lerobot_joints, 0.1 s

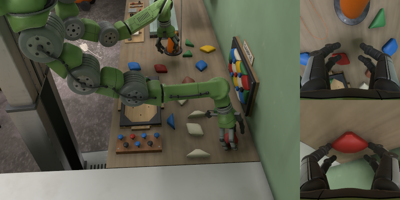R joints -3 29 18 40 142 83 106, 693 -224 803, 31 -21 -93, 56 83 0, 87, tips 18 -52 146, 18 51 146, -18 45 147, -18 -46 147. L joints 23 -6 54 59 135 126 -83, 503 377 868, 9 4 -100, 96 -27 7, 46, tips 18 31 147, 18 -31 147, -18 -31 147, -18 31 146. Torso joints 735. Base. Camera 352 -922 1704, 2 74 -68, 99 -8 -6
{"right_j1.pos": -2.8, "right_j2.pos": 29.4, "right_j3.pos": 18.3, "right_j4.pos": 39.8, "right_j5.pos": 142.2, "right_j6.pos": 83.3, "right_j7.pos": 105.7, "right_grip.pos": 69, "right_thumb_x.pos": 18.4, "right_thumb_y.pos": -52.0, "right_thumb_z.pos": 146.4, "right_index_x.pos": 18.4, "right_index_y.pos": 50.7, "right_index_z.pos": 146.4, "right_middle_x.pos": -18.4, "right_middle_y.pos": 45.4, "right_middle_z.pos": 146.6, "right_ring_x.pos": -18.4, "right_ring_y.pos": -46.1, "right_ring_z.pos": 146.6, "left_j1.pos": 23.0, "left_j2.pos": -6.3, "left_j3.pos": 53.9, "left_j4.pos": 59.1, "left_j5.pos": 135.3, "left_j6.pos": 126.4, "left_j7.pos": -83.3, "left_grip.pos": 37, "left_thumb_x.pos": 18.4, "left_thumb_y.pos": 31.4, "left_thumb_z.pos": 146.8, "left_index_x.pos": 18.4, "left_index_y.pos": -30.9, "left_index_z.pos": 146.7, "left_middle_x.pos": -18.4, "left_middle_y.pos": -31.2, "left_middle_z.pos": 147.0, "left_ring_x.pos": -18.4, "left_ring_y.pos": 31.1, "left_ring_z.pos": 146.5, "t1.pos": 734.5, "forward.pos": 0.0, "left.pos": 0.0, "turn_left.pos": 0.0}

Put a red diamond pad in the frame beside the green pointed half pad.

{"right_j1.pos": -2.8, "right_j2.pos": 28.8, "right_j3.pos": 19.3, "right_j4.pos": 40.5, "right_j5.pos": 141.8, "right_j6.pos": 84.4, "right_j7.pos": 105.0, "right_grip.pos": 56, "right_thumb_x.pos": 18.4, "right_thumb_y.pos": -44.0, "right_thumb_z.pos": 146.4, "right_index_x.pos": 18.4, "right_index_y.pos": 41.4, "right_index_z.pos": 146.5, "right_middle_x.pos": -18.4, "right_middle_y.pos": 39.4, "right_middle_z.pos": 146.6, "right_ring_x.pos": -18.4, "right_ring_y.pos": -39.1, "right_ring_z.pos": 146.6, "left_j1.pos": 23.0, "left_j2.pos": -6.3, "left_j3.pos": 53.9, "left_j4.pos": 59.2, "left_j5.pos": 135.3, "left_j6.pos": 126.4, "left_j7.pos": -83.3, "left_grip.pos": 37, "left_thumb_x.pos": 18.4, "left_thumb_y.pos": 31.0, "left_thumb_z.pos": 146.8, "left_index_x.pos": 18.4, "left_index_y.pos": -30.8, "left_index_z.pos": 146.7, "left_middle_x.pos": -18.4, "left_middle_y.pos": -30.6, "left_middle_z.pos": 146.2, "left_ring_x.pos": -18.4, "left_ring_y.pos": 30.6, "left_ring_z.pos": 145.9, "t1.pos": 734.5, "forward.pos": 0.0, "left.pos": 0.0, "turn_left.pos": 0.0}
